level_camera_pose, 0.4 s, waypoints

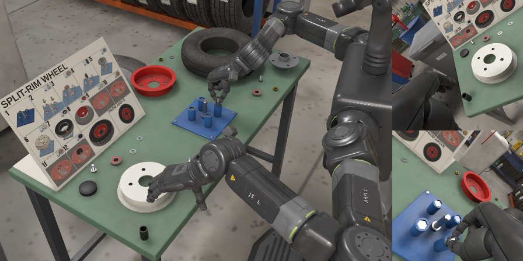R 73 854 1134, -1 100 1, -87 -1 50, 0, tips 15 37 124, 16 57 125, 6 44 67, -10 41 59, -21 40 54. L -39 772 633, 0 100 0, 92 0 -39, 96, tips 15 12 123, 21 -106 124, 4 -106 125, -13 -107 122, -28 -104 102. Base. Camera 940, 0 66 75, 100 0 0
R518714534499600501413499550000t500500500i500500500m500500500r500500500l500500500 L490693408500600500592500461096t500500500i500500500m500500500r500500500l500500500 B500500500

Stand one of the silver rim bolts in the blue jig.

R519716533499600502414498552000t501506498i501495499
